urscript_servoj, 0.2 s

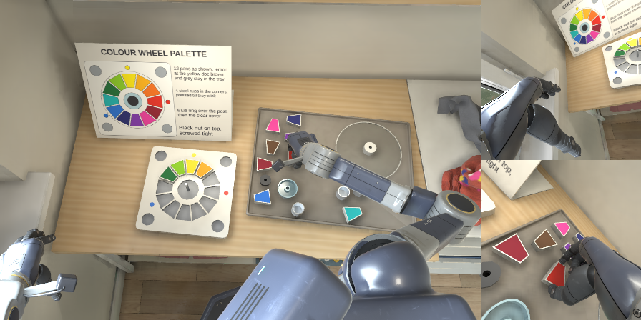R joints 72 63 -105 105 30 -60 56, 485 -269 786, 0 0 -100, 99 -12 0, 25, tips 15 19 124, 16 74 125, 6 44 71, -10 40 63, -21 40 57. L joints -91 -66 144 128 83 -113 19, 316 353 1052, 0 0 -100, -100 0 0, 96, tips 15 12 123, 21 -106 124, 4 -106 125, -13 -107 122, -28 -104 102. Torso joints 527. Base. Camera 70 39 1847, 39 -13 -91, -33 -95 0
servoj([1.2530, 1.0972, -1.8364, 1.8384, 0.5173, -1.0435, 0.9709]) # right
rq_move(190) # right
set_thumb([0.015, 0.019, 0.124]) # right
set_index([0.016, 0.074, 0.125]) # right
set_middle([0.006, 0.044, 0.071]) # right
set_ring([-0.010, 0.040, 0.063]) # right
set_little([-0.021, 0.040, 0.057]) # right
servoj([-1.5818, -1.1566, 2.5205, 2.2280, 1.4511, -1.9737, 0.3400]) # left
rq_move(0) # left
set_thumb([0.015, 0.012, 0.123]) # left
set_index([0.021, -0.106, 0.124]) # left
set_middle([0.004, -0.106, 0.125]) # left
set_ring([-0.013, -0.107, 0.122]) # left
set_little([-0.028, -0.104, 0.102]) # left
set_torso([0.527])
set_base([0.000, 0.000, 0.0000])

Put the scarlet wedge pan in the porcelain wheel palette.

rq_move(229) # right
set_thumb([0.016, 0.033, 0.122]) # right
set_index([0.017, 0.060, 0.122]) # right
set_middle([0.006, 0.044, 0.068]) # right
set_ring([-0.010, 0.041, 0.061]) # right
set_little([-0.021, 0.040, 0.056]) # right
set_base([0.000, 0.000, 0.0001])
